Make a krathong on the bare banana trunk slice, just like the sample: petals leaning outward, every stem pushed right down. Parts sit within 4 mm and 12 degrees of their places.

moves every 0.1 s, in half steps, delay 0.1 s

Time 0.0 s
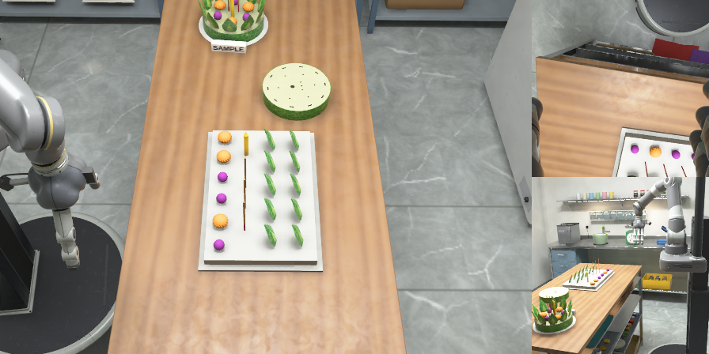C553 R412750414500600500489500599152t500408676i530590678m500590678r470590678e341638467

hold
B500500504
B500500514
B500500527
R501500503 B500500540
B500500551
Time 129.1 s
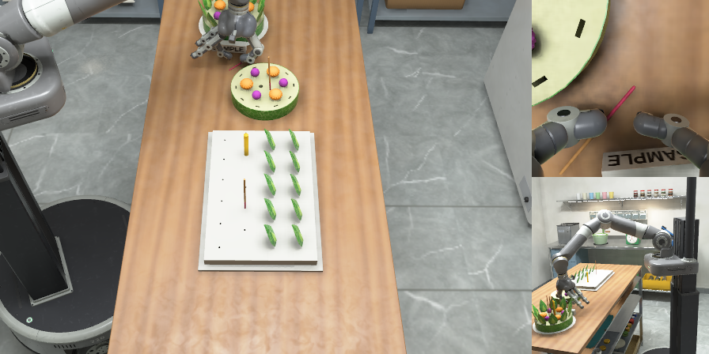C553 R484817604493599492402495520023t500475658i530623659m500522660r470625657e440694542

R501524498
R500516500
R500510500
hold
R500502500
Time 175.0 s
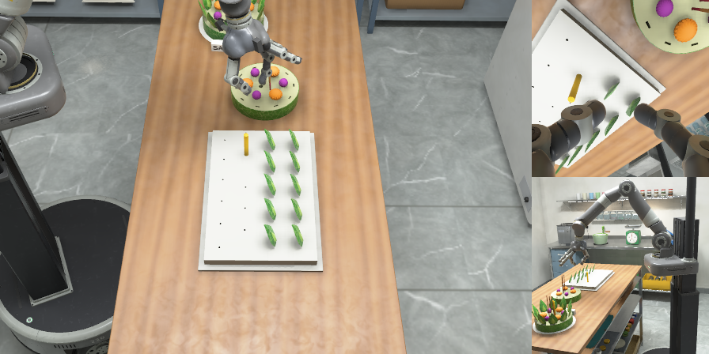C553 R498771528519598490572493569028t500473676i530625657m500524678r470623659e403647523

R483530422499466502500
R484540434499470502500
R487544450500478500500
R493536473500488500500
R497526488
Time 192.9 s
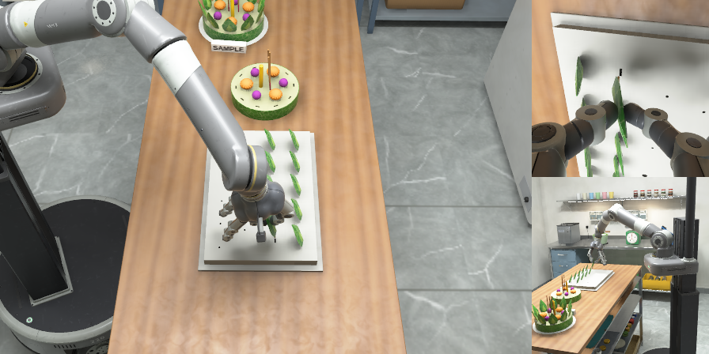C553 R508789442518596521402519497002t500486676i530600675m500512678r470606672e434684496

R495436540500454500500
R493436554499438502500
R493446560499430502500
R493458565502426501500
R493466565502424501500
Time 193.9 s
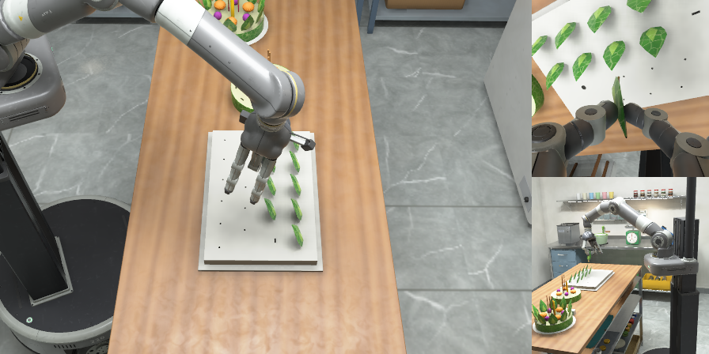C553 R503767473487596523471519406002t500486676i530600675m500512678r470606672e430673505

R494488567501424503500
R491490568501426503500
R489492568500426500500
R489492568500426500500
R488494569499426502500
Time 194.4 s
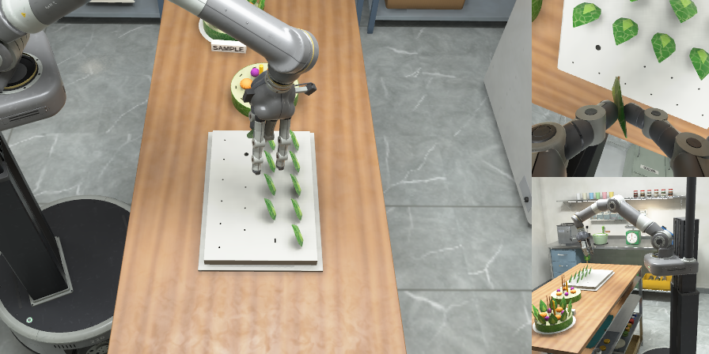C553 R500764491474596509541519411002t500486676i530600675m500512678r470606672e428669516

R491496568499426502500
R489498568500426500500
R488498569500426500500
R487498569500426500500
R487500569499426502500
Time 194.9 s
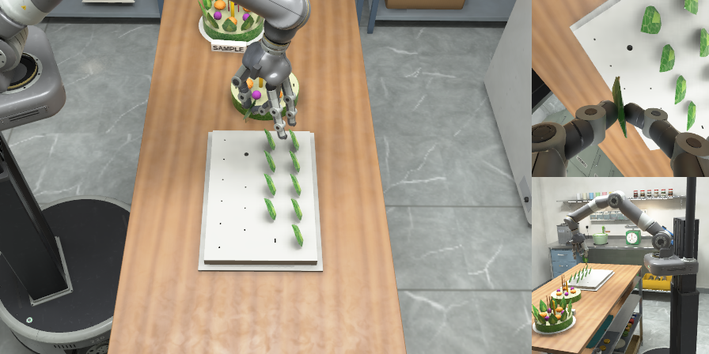C553 R497763510475596489590519460002t500486676i530600675m500512678r470606672e422661526

R487500567499426502500
R487502567500426500500e469474519
R487504567500426500500
R487504567500426500500
R487506567500426500500
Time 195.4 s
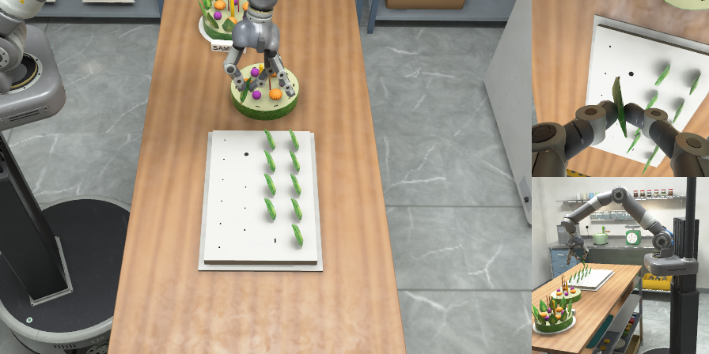C553 R494763528488596475594519529002t500486676i530600675m500512678r470606672e413654532

R486508566500428500500
R486508564500428500500
R486510564500426500500
R486512564500426500500
R486512564500426500500
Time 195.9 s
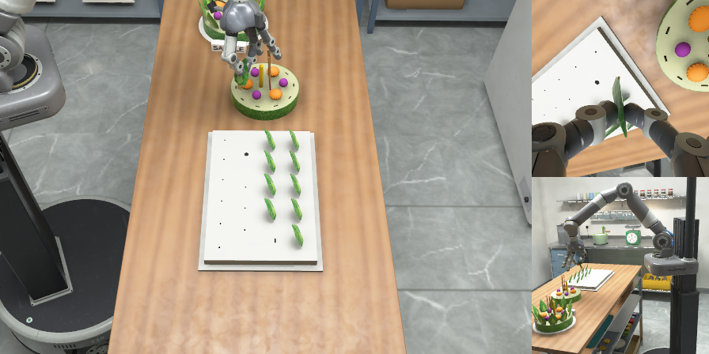C553 R491766546507596473551520584002t500486676i530600675m500512678r470606672e406649535

R487514562500426500500
R487516562503426499500
R487520562503426499500
R487520562500426500500
R487524562500426500500
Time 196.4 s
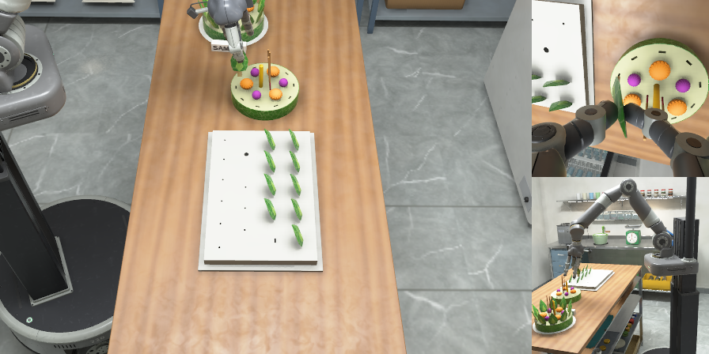C553 R488771564523596484483520597002t500486676i530600675m500512678r470606672e402647535

R487528562502428501500
R490536561503428499500
R491542559503430499500
R491550549502440501500
R493550534500456500500
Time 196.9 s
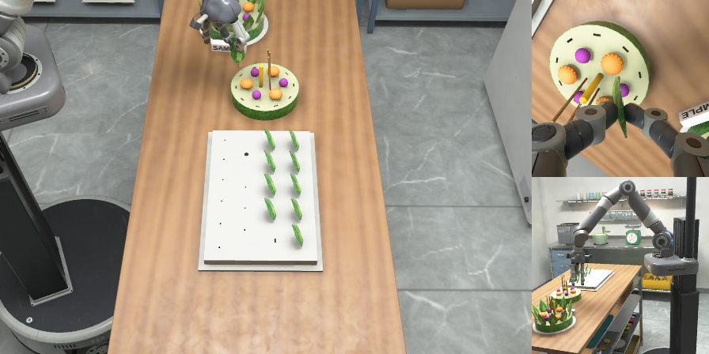C553 R485780581528596502426520564002t500486676i530600675m500512678r470606672e408651532

R495540520501476498500
R498528510503490499500
R499514502
hold
R501500498500500500500
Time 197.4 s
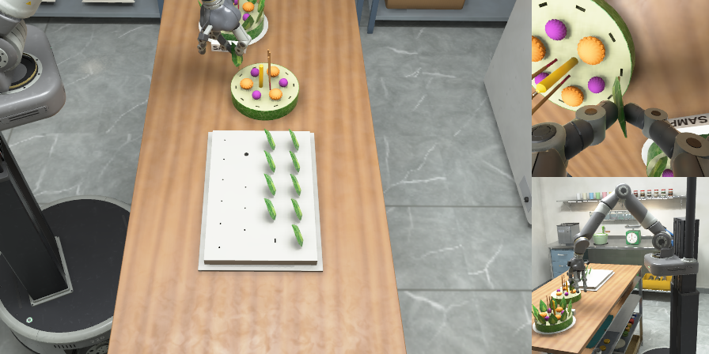C553 R484789585527596508416520551002t500486676i530600675m500512678r470606672e412654533

hold
R500502500
R500508500
R498514499
R500518500e511510500
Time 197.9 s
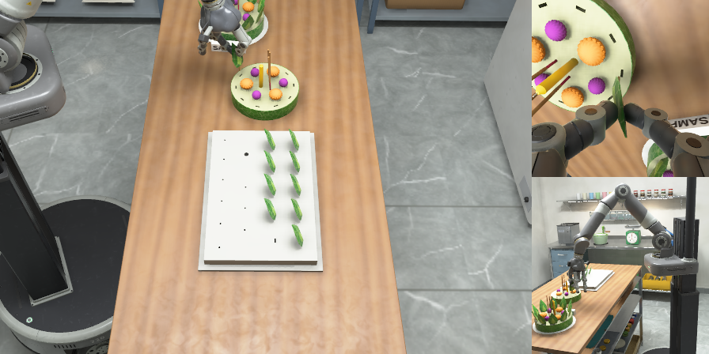C553 R484790585527596507416520551002t500486676i530600675m500512678r470606672e413654533

R500518500e513510501
R500516500e509508504
R500514500
R500512500
R500512500
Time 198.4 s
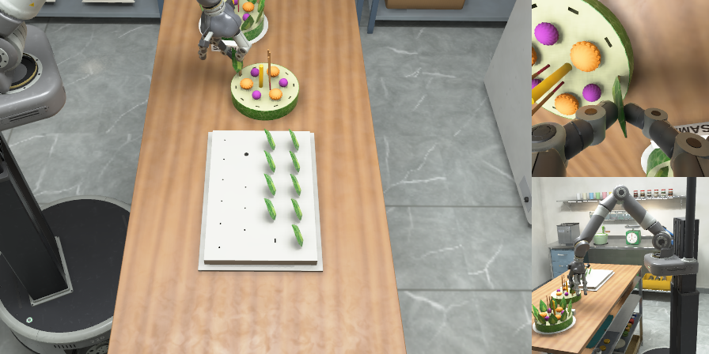C553 R484794585527596507416520551002t500486676i530600675m500512678r470606672e415656534

R500514500
R500518500
R500518500
R500516500
R498510499
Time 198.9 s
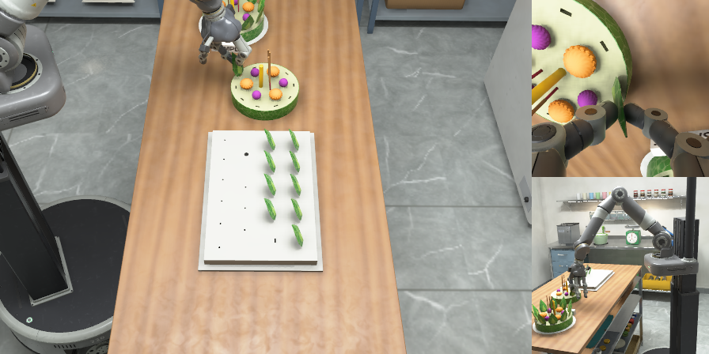C553 R484799585527596507416520551002t500486676i530600675m500512678r470606672e417659536

hold
hold
hold
Rt500506498m500491497
Rt500502499m500497499r500501500
R500498500t500499500m500501500
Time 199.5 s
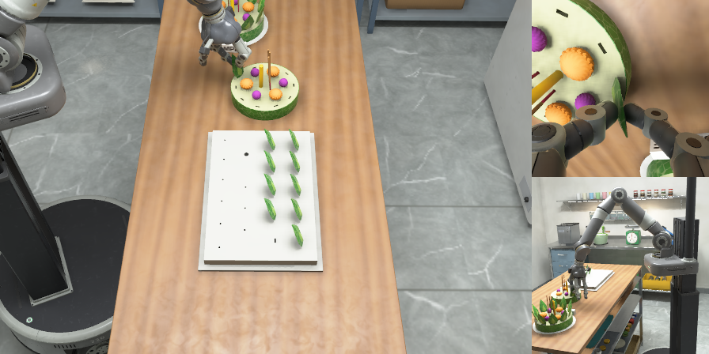C553 R484800585527596507416520551002t500486676i530600675m500512678r470606672e418659536

Rt500498500m500502500
Rt500497500m500503500r500500501
Rt500496500m500504500r500498502
Rt500490500i500512493m500509500r500509494
Ri500515491r500508494
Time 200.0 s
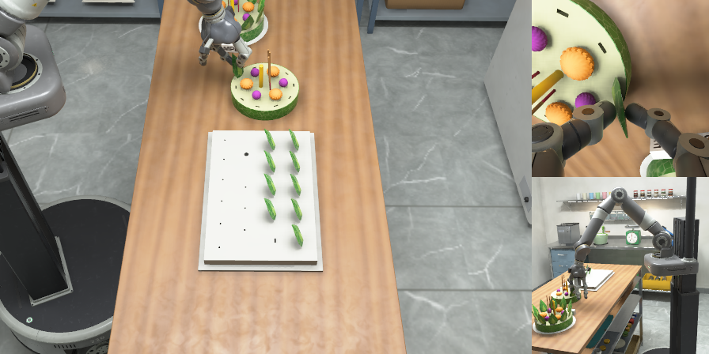C553 R484799585527596507416520551011t500482676i530600675m500516678r470605672e417659536

Ri500514491r500515489
Ri500509493r500512490
Ri500506495r500509492
Ri500505496r500505496
R500498500i500507495
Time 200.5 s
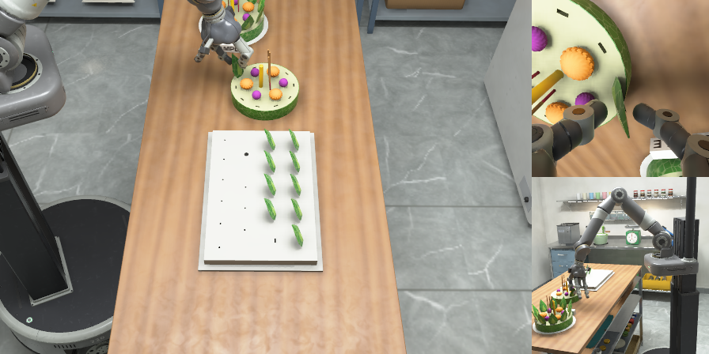C553 R484799585527596507416520551025t500474676i530615665m500523678r470619662e417659536

R500488500i500505496
R497474501i500505496r500505496
R496450500500502500500i500505496
R494428499500508500500i500505496r500502498
R495420487497528501500
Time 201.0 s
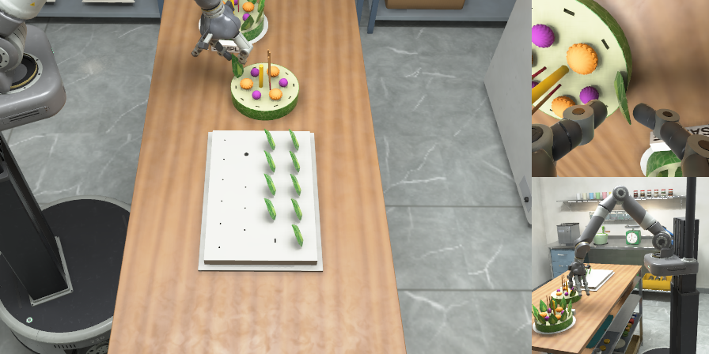C553 R483791585527596507417520552025t500474676i530622659m500523678r470624657e412653533

R498424471496548505500
R503438460495564506500
R507454450495574506500i500502498
R509468447495578506500
R509476447497578507500
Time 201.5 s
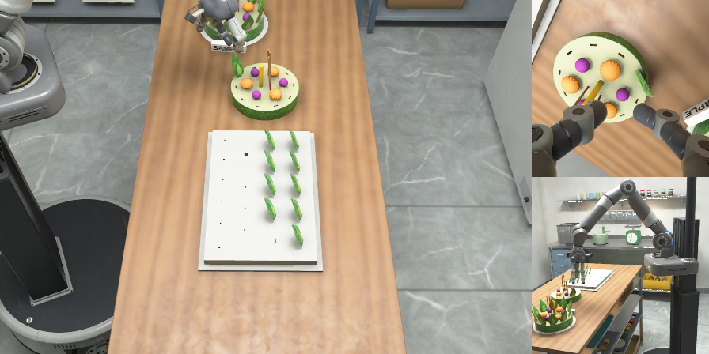C553 R484774575523597490455519587025t500474676i530623659m500523678r470625657e404648536

R511484446499578508500
R512486444499576508500
R513490442499576508500
R513492442500576509500
R513494442501576507500
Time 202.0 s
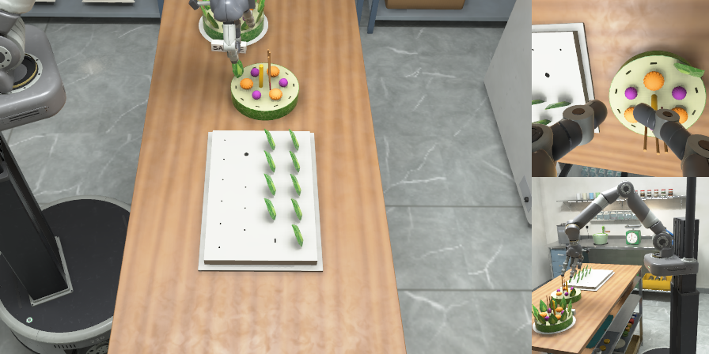C553 R486770560504598480524519595025t500474676i530623659m500523678r470625657e409651536

R513496442502576505500
R511498441504576506500
R511500441506576507500
R512502440506576505500
R512502440505576502500
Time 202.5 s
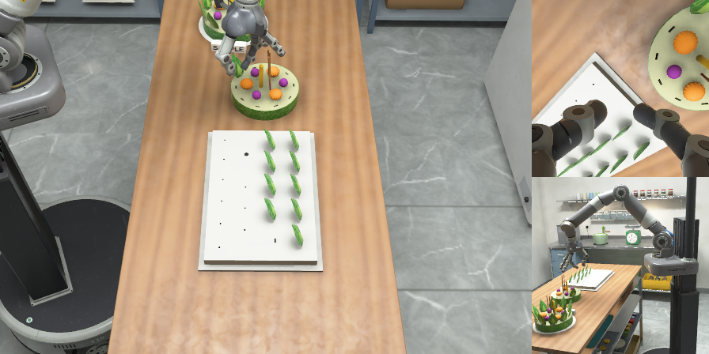C553 R489769544485598488581519555025t500474676i530623659m500523678r470625657e415655531

R510502439505574502500e513508462
R510502439508574501500
R508504438509576500500
R507506440507576499500
R507506440507576499500
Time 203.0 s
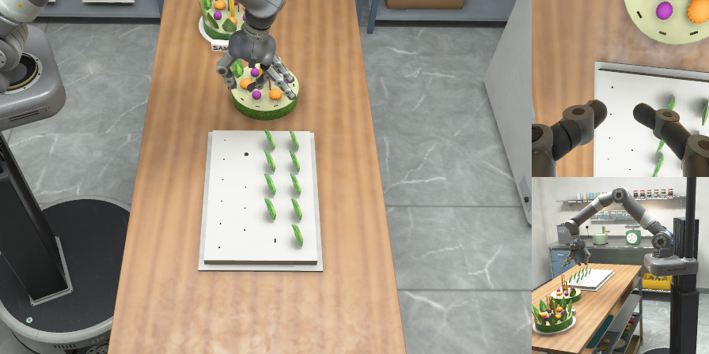C553 R492770527482598507597519487025t500474676i530623659m500523678r470625657e417657522

R509508441508574497500
R509508441506574496500
R507506442504576495500
R506508443505576494500
R507510442503576493500
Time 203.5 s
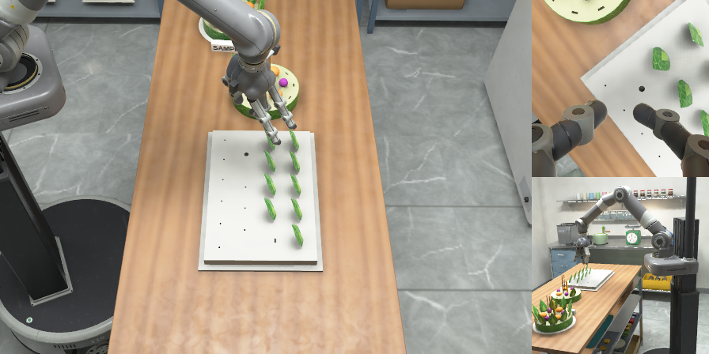C553 R495772512496597522565519426025t500474676i530623659m500523678r470625657e414655515

R507510440503576493500
R508510444501576492500
R508512444500576491500
R508512444500576491500
R508514444499574493500
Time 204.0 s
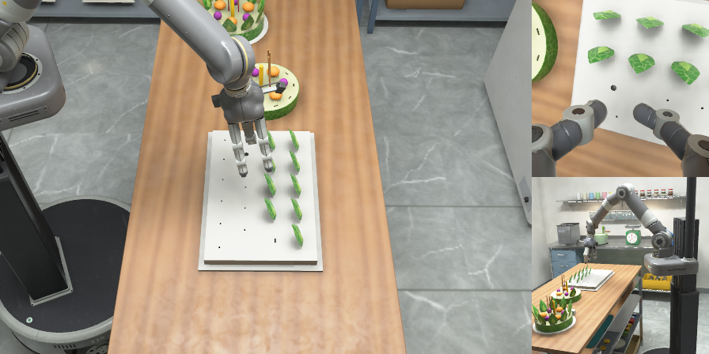C553 R497775495518596519499519402025t500474676i530623659m500523678r470625657e411652516

R507514446497574492500
R509516447494576493500
R510516448494576493500i500503497
R512518448494576495500
R510518448494576495500
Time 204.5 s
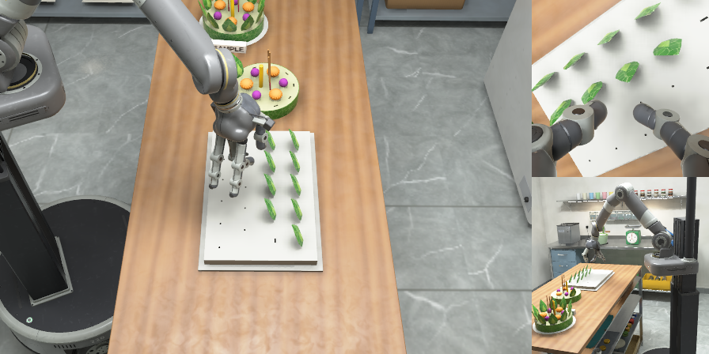C553 R500779481530595501441520422025t500474676i530623659m500523678r470625657e412653522

R512520448493576497500
R512522448492574499500
R515524452490568498500
R513522457490560498500
R508520473494542499500
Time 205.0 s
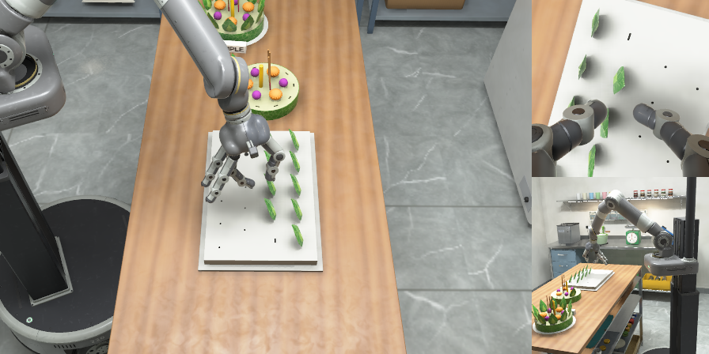C553 R503785465523594473403519484025t500474676i530622659m500523678r470625657e427671542

R505516485496524500500
R501510492497510501500
hold
R499500502
hold
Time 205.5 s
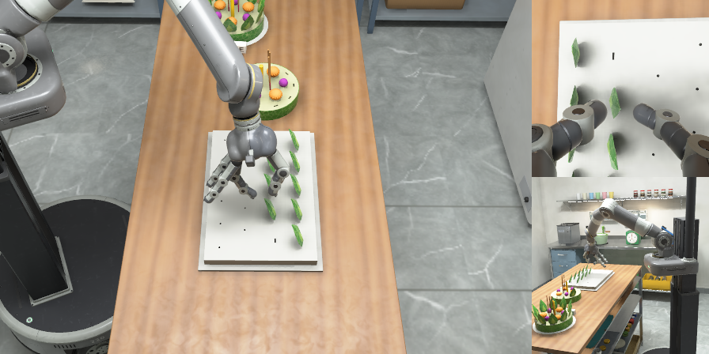C553 R504788461518593468402519500025t500474676i530622659m500523678r470625657e430676545

hold
R502506501
R504516500
R506530501
R508540501
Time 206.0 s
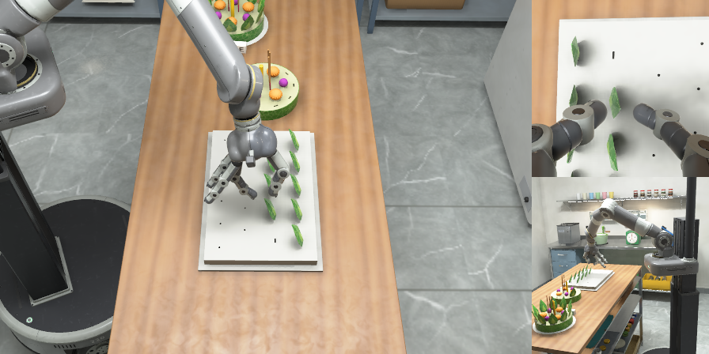C553 R505790461518593468402519500025t500474676i530622659m500523678r470625657e432678545

R511546500
R513542501
R509532500
R504520500
R502510501
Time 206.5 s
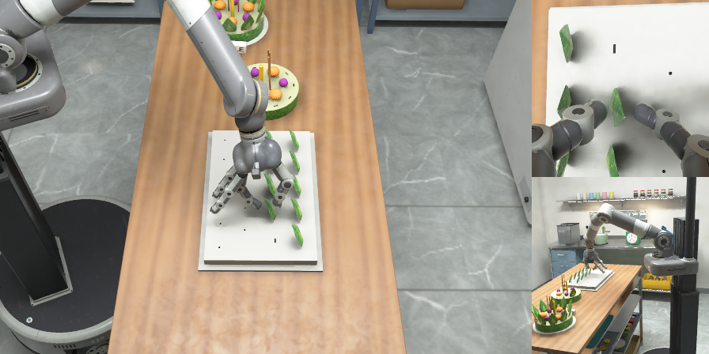C553 R507801461518593467402518500025t500474676i530622659m500523678r470625657e436685544

R502504501
hold
hold
Rt500504500i500502498m500495500
Rt500505500m500494500
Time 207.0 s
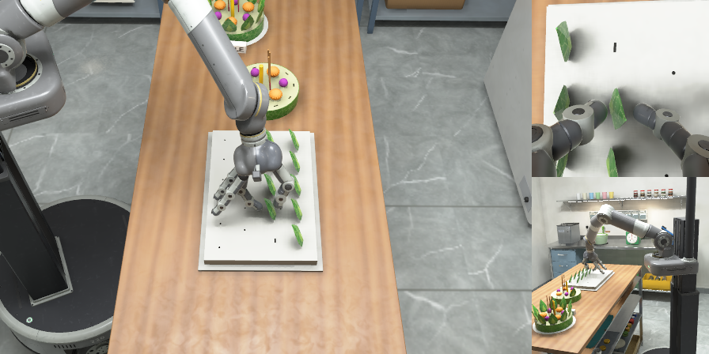C553 R508802462518593468402519500024t500475676i530622659m500523678r470625657e436685543

Rt500505500m500494500
Rt500505500i500503497m500494500
Rt500505500m500494500
Rt500505500m500494500
Rt500505500m500494500
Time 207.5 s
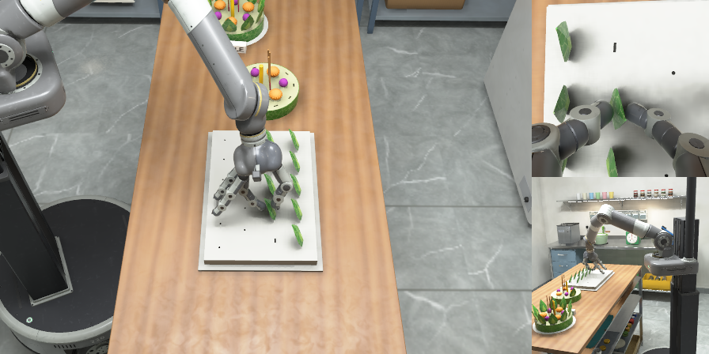C553 R508802462518593468402519500007t500482676i530621660m500513679r470625657e436685543

Rt500505500m500494500
Rt500502499m500497498
Rt500504498i500502498m500493496r500496503
Rt500507497i500497502m500489494r500493506
Rt500507497i500494505m500488495r500493506
R500498500t500508497i500493505r500492506
